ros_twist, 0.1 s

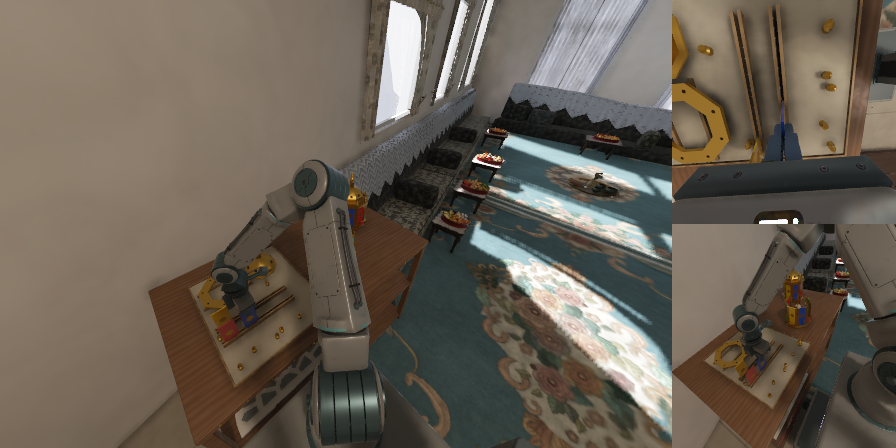R 482 56 105, 1 -1 -100, -100 0 -1, 3. Base. Camera -13 122 796, 58 -54 -61, -68 -74 1

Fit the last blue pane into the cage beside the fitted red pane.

twist: {linear: {x: -0.001, y: -0.001, z: 0.067}, angular: {x: 0.00, y: 0.00, z: 0.00}}
gripper: {position: 0.000}
cmd_vel: {linear: {x: 0.000, y: 0.000}, angular: {z: 0.00}}
